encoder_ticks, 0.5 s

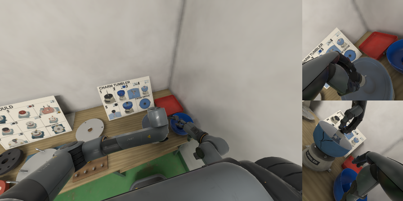R joints -51 19 -6 138 25 -30 -21, 344 -289 154, 33 -1 -94, 90 28 32, 96, tips 17 -13 122, 29 106 123, 6 107 125, -13 40 67. L joints 43 14 -75 107 8 -95 85, 436 -125 219, -2 0 -100, -100 7 2, 26, tips 16 -26 123, 26 -69 125, 6 -68 124, -14 -42 57. Torso joints 817. Base. Head -14 49. Camera 125 -19 770, 64 -16 -75, -25 -97 0
1471,2270,1983,3613,2336,1704,1809,96,17,-13,122,29,106,123,6,107,125,-13,40,67,2535,2204,1192,3260,2141,964,3013,26,16,-26,123,26,-69,125,6,-68,124,-14,-42,57,817,0,0,2048,1885,2601

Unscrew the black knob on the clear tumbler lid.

1472,2269,1983,3613,2335,1702,1810,96,17,-13,122,29,106,124,6,107,125,-13,40,67,2546,2214,1181,3265,2144,977,3010,29,16,-24,123,26,-72,125,6,-69,124,-13,-42,58,817,0,0,2048,1885,2601
